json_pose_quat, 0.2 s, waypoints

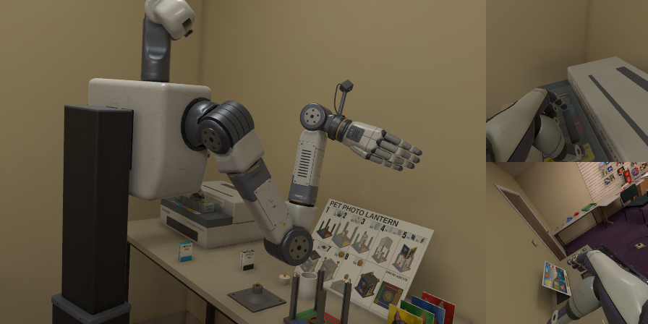R 368 -523 524, 66 -66 -36, -71 -71 0, 96, tips 15 -12 123, 21 106 124, 4 106 125, -13 107 122, -28 104 102. L 701 461 181, 51 -13 -85, -25 -97 0, 50, tips 17 -2 125, 15 -91 126, 6 -43 67, -10 -42 58, -22 -41 53. Base. Camera -704 -888 632, 78 61 -15, 63 -78 7
{"right": {"position": [0.368, -0.523, 0.524], "rotation": [0.217, 0.762, -0.316, 0.522], "gripper": 0.096, "thumb": [0.015, -0.012, 0.123], "index": [0.021, 0.106, 0.124], "middle": [0.004, 0.106, 0.125], "ring": [-0.013, 0.107, 0.122], "little": [-0.028, 0.104, 0.102]}, "left": {"position": [0.701, 0.461, 0.181], "rotation": [0.033, 0.955, -0.121, 0.270], "gripper": 0.050, "thumb": [0.017, -0.002, 0.125], "index": [0.015, -0.091, 0.126], "middle": [0.006, -0.043, 0.067], "ring": [-0.010, -0.042, 0.058], "little": [-0.022, -0.041, 0.053]}, "base": [0.000, 0.000, 0.000]}

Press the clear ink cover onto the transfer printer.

{"left": {"gripper": 0.051, "thumb": [0.015, -0.001, 0.124], "middle": [0.006, -0.043, 0.073], "ring": [-0.010, -0.041, 0.062], "little": [-0.021, -0.040, 0.056]}}
